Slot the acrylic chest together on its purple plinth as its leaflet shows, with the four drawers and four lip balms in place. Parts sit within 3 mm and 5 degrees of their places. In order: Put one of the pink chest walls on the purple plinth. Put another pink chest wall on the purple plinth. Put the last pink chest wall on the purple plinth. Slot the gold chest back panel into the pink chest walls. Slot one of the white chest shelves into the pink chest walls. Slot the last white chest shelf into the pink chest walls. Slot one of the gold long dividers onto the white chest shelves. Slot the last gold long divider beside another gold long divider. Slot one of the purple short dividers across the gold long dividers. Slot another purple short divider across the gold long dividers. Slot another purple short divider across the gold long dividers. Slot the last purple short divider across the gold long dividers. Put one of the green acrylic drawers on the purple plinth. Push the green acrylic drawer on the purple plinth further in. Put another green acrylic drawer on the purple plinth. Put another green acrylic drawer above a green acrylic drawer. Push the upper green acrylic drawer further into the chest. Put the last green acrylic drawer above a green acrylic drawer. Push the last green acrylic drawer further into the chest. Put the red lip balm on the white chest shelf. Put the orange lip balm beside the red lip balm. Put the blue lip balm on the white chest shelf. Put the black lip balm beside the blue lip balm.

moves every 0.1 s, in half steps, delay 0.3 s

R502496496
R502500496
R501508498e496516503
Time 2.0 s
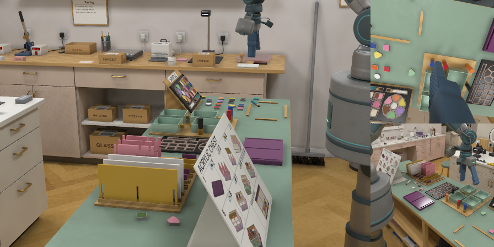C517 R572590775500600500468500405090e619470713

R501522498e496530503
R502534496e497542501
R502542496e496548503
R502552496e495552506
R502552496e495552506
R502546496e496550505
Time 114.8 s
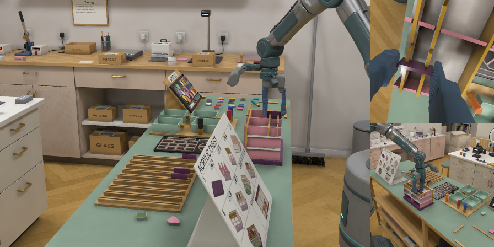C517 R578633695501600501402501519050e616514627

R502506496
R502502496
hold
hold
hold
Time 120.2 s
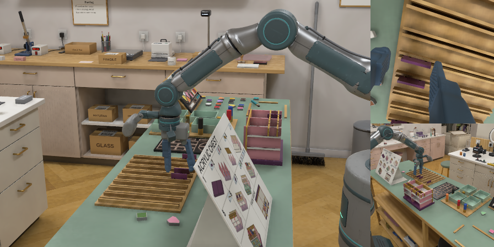C517 R487654613500600500402500520063e565538591

hold
R502496501
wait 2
R504512500
R504528500500498500500
R506534501
R504524500
R505510498
R505502498
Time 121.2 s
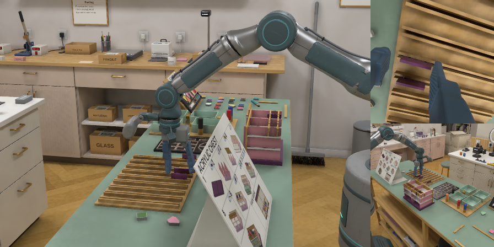C517 R488659613500600500402500519063e564541591

hold
hold
R502496501500500500460
R502496501500500500460
R503498499500500500460
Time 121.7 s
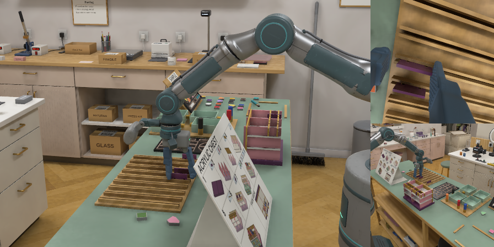C517 R488660613500600500402500519063e564541591

R503498499
R503498499500500500490
R503498499500500500490
R503494499500500500490
R502472501
R505444503
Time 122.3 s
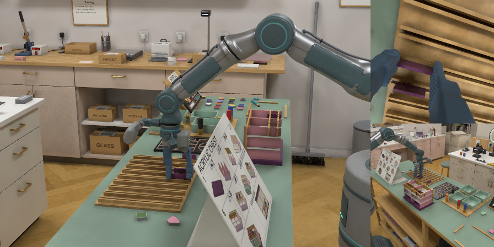C517 R488660613500600500402500519050e564541591

R519416516
R537408529
R558420550
R574442564
R585458574
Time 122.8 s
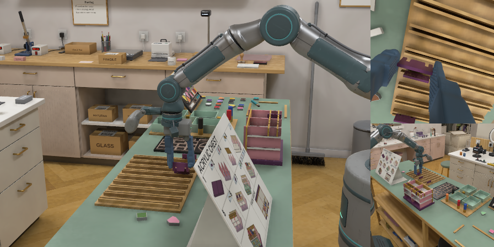C517 R492646615500600500402500519050e570532592

R586464574
R587468573
R587468573
R587468573
R587468573
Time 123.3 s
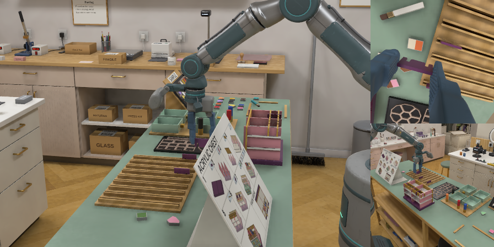C517 R514634635500600500402500519050e585518599

R587468573
R587466573
R587466573
R587468573
R585468574
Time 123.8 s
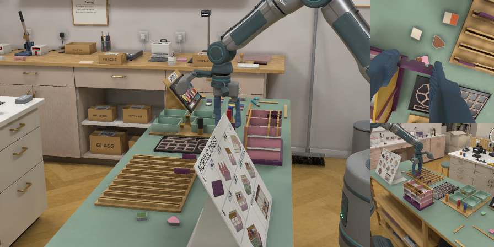C517 R537626654500600500402500519050e599510605

R585468572
R586466570
R588468571
R587472573
R584482571
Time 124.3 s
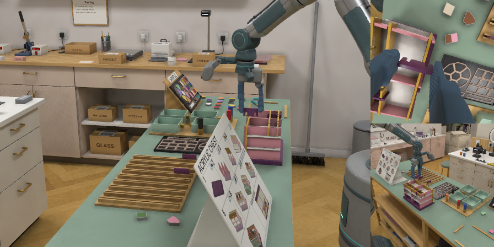C517 R556620671500600499402500519050e611506610

R570510558
R552538540
R530550521
R512544508
R503524499
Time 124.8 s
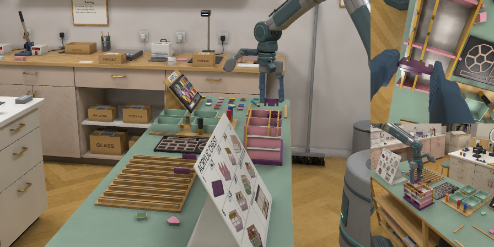C517 R575620686500600499402500519050e619507617

R502508496
hold
hold
hold
hold
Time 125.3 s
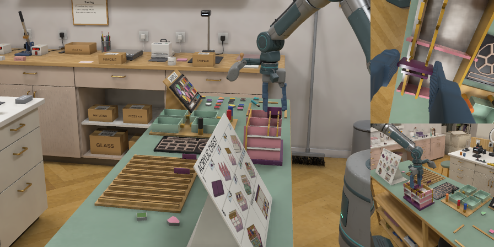C517 R577626688501600500402501519050e618509620

hold
R500496496
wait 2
R502498496
hold
R502500496
R501504498
R503508499
R503508499
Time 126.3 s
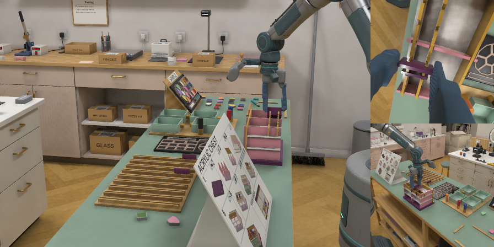C517 R577626688501600500402501519050e618509620

R502508496
R502506496
R501508498
R501508498
R501508498
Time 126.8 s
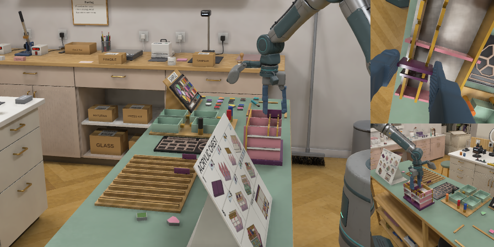C517 R577629688501600500402501519050e617510621

R502508496
R502508496
R502508496
R501508498
R501508498
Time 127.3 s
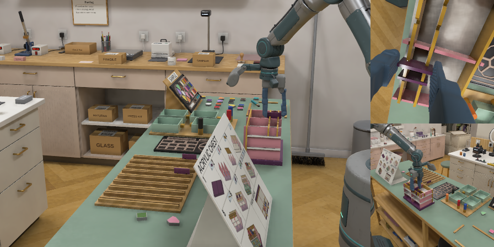C517 R577632688501600500402501519050e617511622

R501508498
R502508496
R502506496
hold
hold
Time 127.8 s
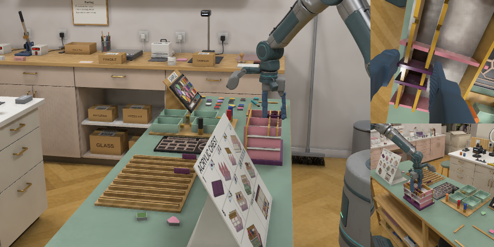C517 R577635688501600500402501519050e616512623

R501500498500500500510
R501500498500500500509
hold
hold
R502486496
R499466497
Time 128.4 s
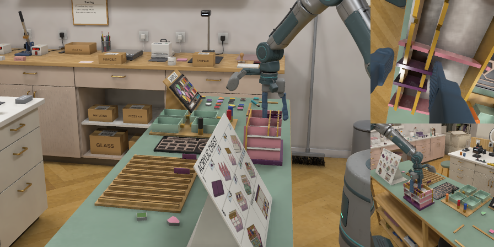C517 R577636688501600500402501519060e616512624

R486446491502500501503
R470432479
R450444461500500500500
R432474443
R417502432
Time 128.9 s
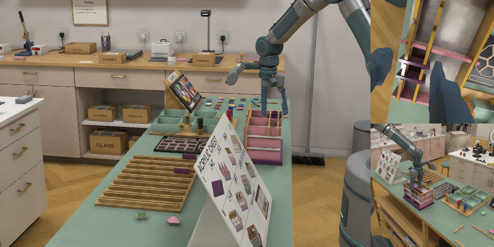C517 R574627686500600500402500519060e617509619

R414510430
R414510430
R414510430
R414510430
R414508430
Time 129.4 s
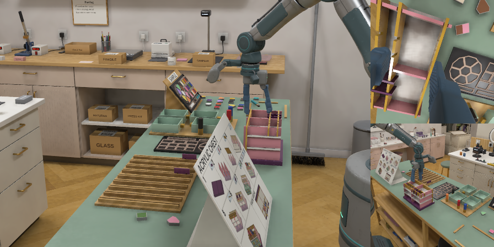C517 R551626669501600500402501519063e608509612

R414510430
R414510430
R414510430
R414508430
R414508430
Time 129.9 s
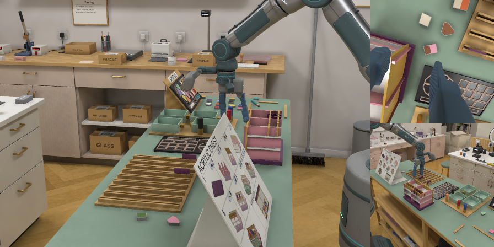C517 R530628654501600500402501519063e596513607

R414510430
R415512433
R415516433
R420530435
R426548441
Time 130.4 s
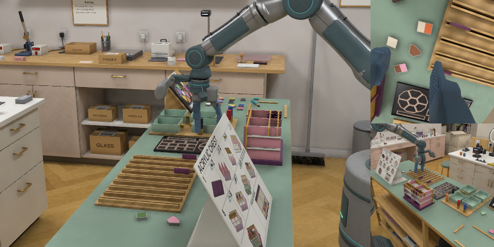C517 R505632635501600500402501519063e582521600

R445566454
R464574469
R481570484
R494556495
R499536497
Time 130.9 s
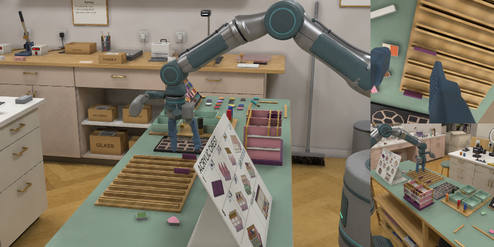C517 R491645624501600500402501519063e569535596

R501516498
R503502499
hold
hold
hold
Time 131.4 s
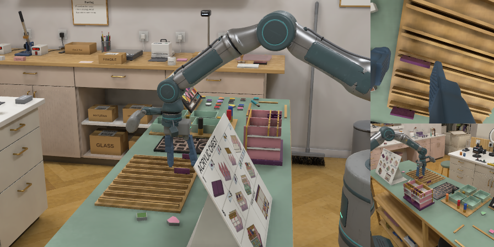C517 R489654623501600500402501519063e566540596

hold
hold
R504498502
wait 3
R503512499
R504526497
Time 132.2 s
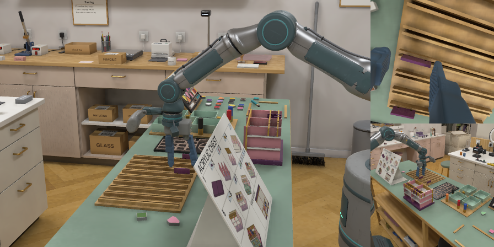C517 R490654624500600500402500519063e566540597

R505532498
R505524498
R507512499
hold
hold
hold
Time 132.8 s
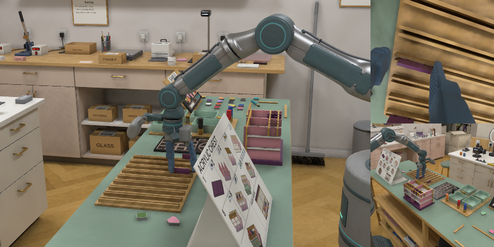C517 R490660623501600500402500519063e565543597

R500498500500500500460
R501498498500500500460
R503498499502500501460
R503496499502500501460
R503496499500500500490
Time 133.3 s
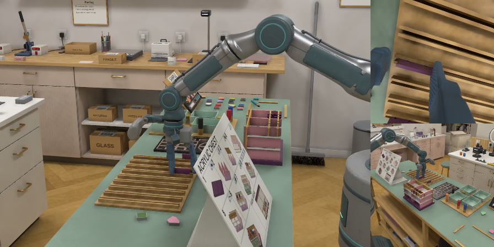C517 R490661623501600500402500519060e565543597

R501498498500500500490
R502484501500500500490
R503460499
R509430504
R518410509
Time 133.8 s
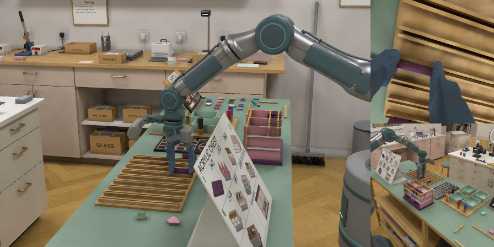C517 R490660623500600501402500519050e565542597

R537404520
R554412530
R572430543
R582450550
R591466555
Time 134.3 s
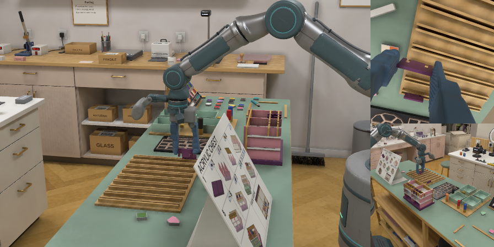C517 R497640627500600501402500519050e575528597

R594474554
R596476555
R595476556
R593478555
R593478555
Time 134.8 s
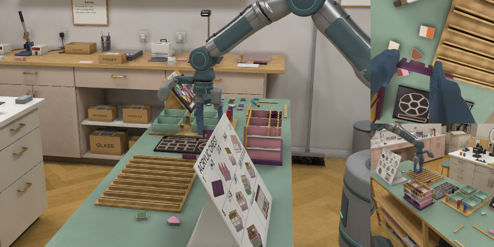C517 R522630642500600501402500519050e590515601

R594476554
R594476554
R594476554
R594478554
R594476554
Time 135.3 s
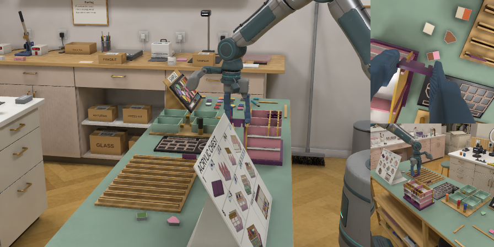C517 R543625655500600500402500519050e605507605

R594476554
R585484549
R573502542
R551518529
R527530513
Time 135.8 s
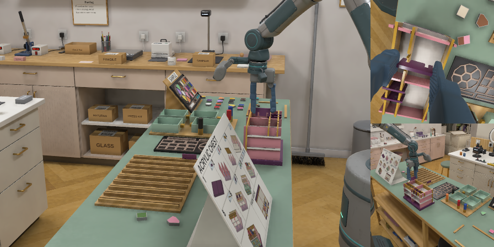C517 R567621668500600500402500519050e617502608

R510526502500500500500
hold
hold
R502498496
R502498496
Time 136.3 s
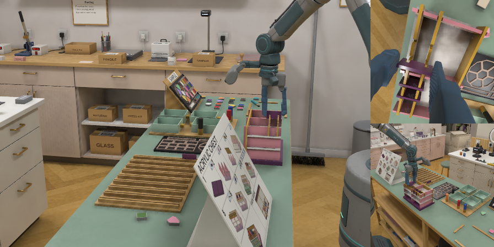C517 R574626673500600500402500519050e618504611

hold
hold
R500496496
hold
hold
hold
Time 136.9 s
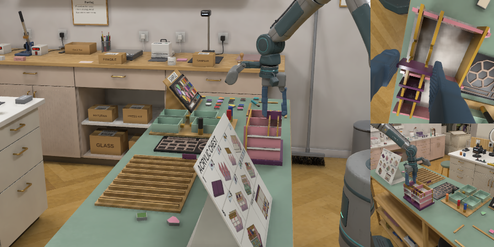C517 R574626672500600500402500519050e618504611

hold
R502502496
R502506496501500498500
R502510496
R501508498
R503508499
R503508499
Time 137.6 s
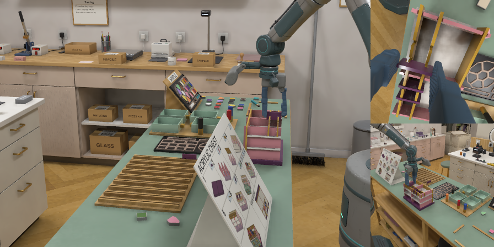C517 R574628672501600500402501519050e618504612

R502510496
R502508496
R502508496
R501508498
R501510498
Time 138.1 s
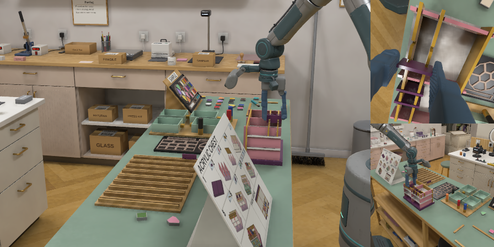C517 R574630672501600500402501519050e617505613

R501508498
R502508496
R502508496
R502508496
R501508498
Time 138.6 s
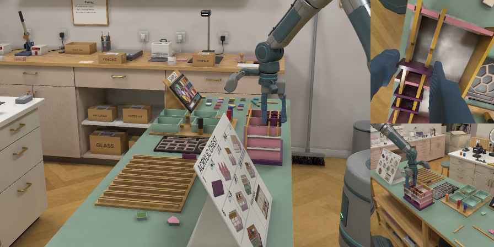C517 R574633672501600500402501519050e616506614

hold
hold
hold
R502498496500500500510
R502498496500500500509
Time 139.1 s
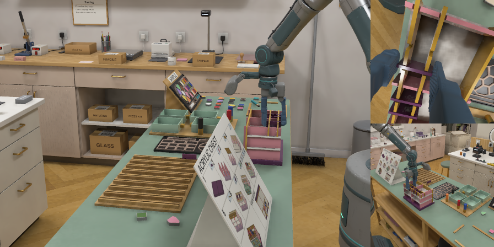C517 R574635672501600500402501519050e615507615

hold
hold
R501486498
R498466499
R482446496500500500503
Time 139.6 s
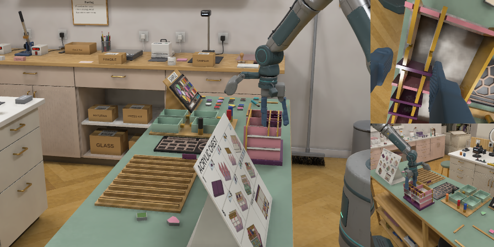C517 R574635672501600500402501519060e615507615

R459436489
R432450481
R407480476
R391506473
R388516471
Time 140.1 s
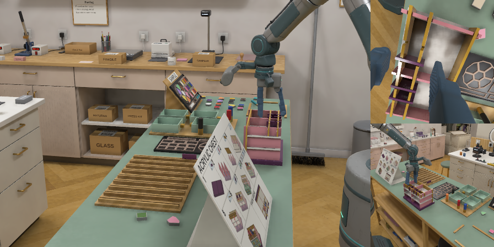C517 R566624671501600500402501519063e615505611

R388516471
R390514470
R389514472
R389516472
R389518472500500504500
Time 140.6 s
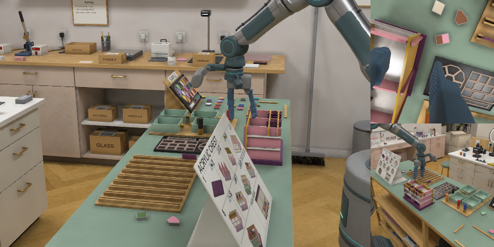C517 R535628664502600500402502519063e599514612

R389518472
R396530472
R404548474
R424568479
R449578487
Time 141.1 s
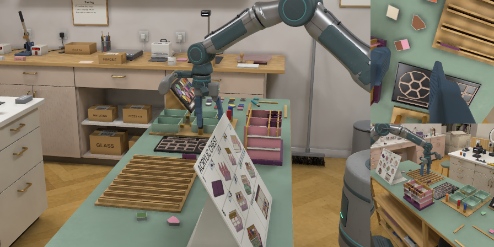C517 R506635658501600500402501519063e581529612

R473576492
R488562497
R499540497
R501516498
hold
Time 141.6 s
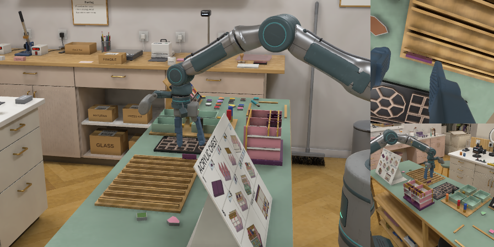C517 R496652656501600500402501519063e571545613

hold
hold
R503512499
R505528498
R507532499
R505524498
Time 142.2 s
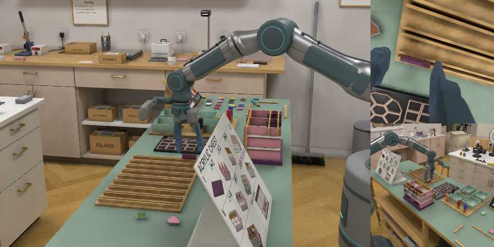C517 R496655656500600500402500519063e570547613

R505512498
hold
hold
R502496496500502500460
R502496496500502500460
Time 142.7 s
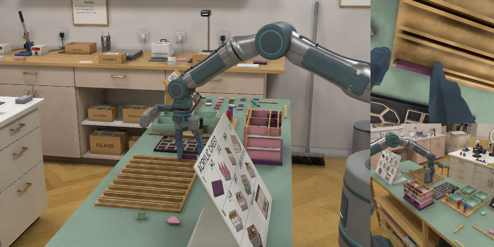C517 R497661656500600500402500519063e569549614

R501496498500500500460
R501496498500498500460
R503498499500500500490
R503498499500500500490
R503492499500500500490
R503470499
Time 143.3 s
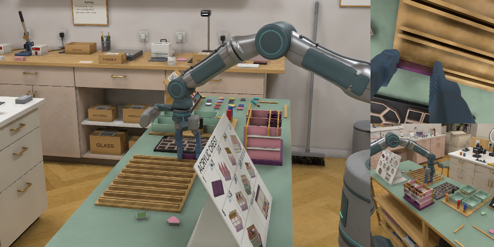C517 R497660655500600500402500520050e569549614

R505442498
R513412500
R524394500
R543392503
R564404506
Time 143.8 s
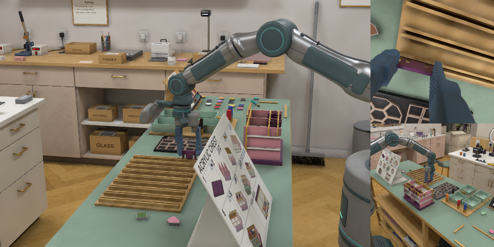C517 R497653656500600500402500520050e572543613

R584422509
R597438511
R607456513
R611470513
R616478513
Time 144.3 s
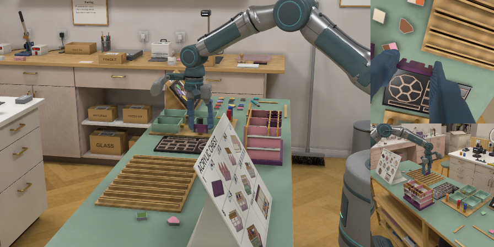C517 R514629658499600500402499520050e587523610

R616480513
R615482515
R615482515
R616482513501500498500
R614482512
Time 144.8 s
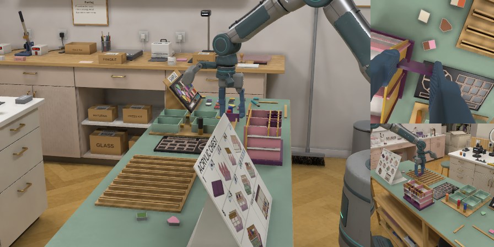C517 R540623661499600500402499520050e605508608

R599494510
R580510509
R550528506
R523532502
R507522499
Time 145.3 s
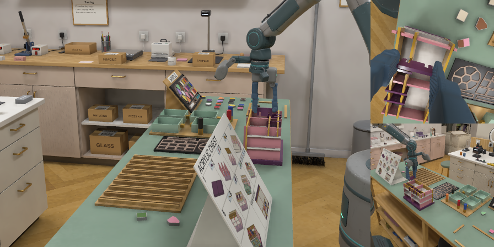C517 R569621664499600500402499520050e619501605

hold
hold
hold
hold
R502502496
